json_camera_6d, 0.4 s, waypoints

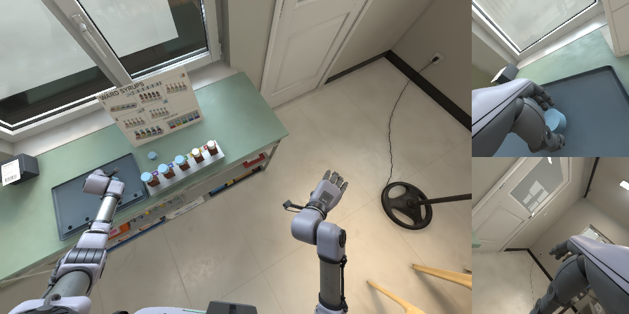R 325 111 677, 42 0 91, 49 -84 -23, 96, tips 15 -12 123, 26 105 124, 5 106 125, -16 106 122, -40 102 103. L -625 116 904, 0 36 93, 85 49 -19, 56, tips 15 -11 124, 24 -82 125, 5 -82 125, -11 -40 66, -27 -38 59. Base. Camera 916, 0 -36 -93
{"right": {"position": [0.325, 0.111, 0.677], "rotation": [-0.765, -0.538, 0.353, 0.489, -0.843, -0.225], "gripper": 0.096, "thumb": [0.015, -0.012, 0.123], "index": [0.026, 0.105, 0.124], "middle": [0.005, 0.106, 0.125], "ring": [-0.016, 0.106, 0.122], "little": [-0.040, 0.102, 0.103]}, "left": {"position": [-0.625, 0.116, 0.904], "rotation": [0.524, -0.794, 0.309, 0.852, 0.488, -0.190], "gripper": 0.056, "thumb": [0.015, -0.011, 0.124], "index": [0.024, -0.082, 0.125], "middle": [0.005, -0.082, 0.125], "ring": [-0.011, -0.040, 0.066], "little": [-0.027, -0.038, 0.059]}, "base": [0.000, 0.000, 0.000]}

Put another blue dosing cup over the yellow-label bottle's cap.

{"right": {"position": [0.325, 0.111, 0.677], "rotation": [-0.765, -0.538, 0.353, 0.489, -0.843, -0.225], "gripper": 0.096, "thumb": [0.015, -0.012, 0.123], "index": [0.026, 0.105, 0.124], "middle": [0.005, 0.106, 0.125], "ring": [-0.016, 0.106, 0.122], "little": [-0.040, 0.102, 0.103]}, "left": {"position": [-0.625, 0.117, 0.904], "rotation": [0.523, -0.794, 0.310, 0.852, 0.488, -0.189], "gripper": 0.038, "thumb": [0.015, -0.022, 0.124], "index": [0.023, -0.072, 0.125], "middle": [0.005, -0.072, 0.125], "ring": [-0.011, -0.040, 0.066], "little": [-0.027, -0.038, 0.059]}, "base": [0.000, 0.000, 0.000]}
